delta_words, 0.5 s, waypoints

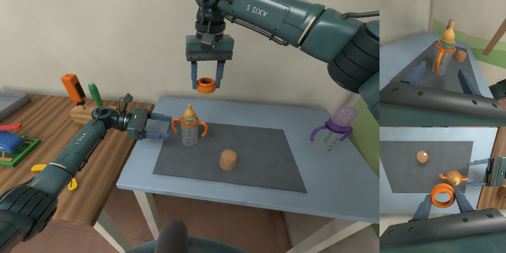R 46 236 446, 0 100 0, -100 0 -9, 55. L -78 399 442, 98 20 1, 1 0 -100, 79. Base. Camera 472, 0 67 74, 100 0 0

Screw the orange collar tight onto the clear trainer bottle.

R left 48 down 45 near 1 ccw 24 close 7 L right 0 tipaway 0 B500500500
